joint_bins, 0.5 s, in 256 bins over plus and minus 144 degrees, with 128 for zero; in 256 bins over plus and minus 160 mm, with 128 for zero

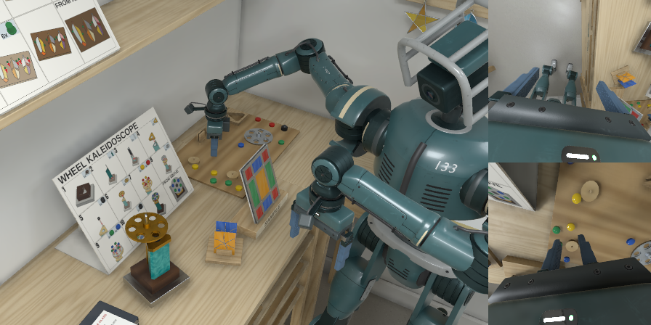R joints 79 122 -103 93 95 -67 13, 133 -659 113, 1 0 -100, -70 -72 -1, 33. L joints 103 9 -81 87 -78 101 -99, 415 -31 339, 0 0 -100, 0 -100 0, 110. Torso joints 456. Base. Camera 1119 415 1145, -58 -55 -60, -72 69 6

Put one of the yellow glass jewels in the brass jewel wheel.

131 124 118 124 128 136 127 75 128 128 128 128 128 128 128 255 127 128 128 128
